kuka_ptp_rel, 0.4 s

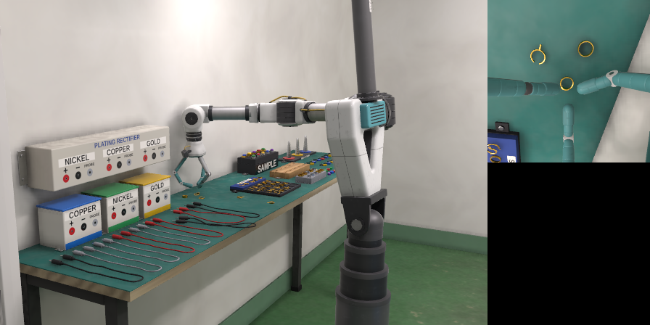R joints 91 19 -85 49 -100 90 -134, 728 -115 11, 2 -7 -100, 96 -29 4, 25, tips 0 -19 168, 17 9 168, -17 9 168. Torso joints 264. Base. Camera -594 1526 542, 55 -81 -19, -83 -56 0

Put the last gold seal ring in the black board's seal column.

PTP_REL {A1 -1.22, A2 0.24, A3 -0.63, A4 1.05, A5 -1.10, A6 -1.93, A7 1.03}
GRIP(25.9)
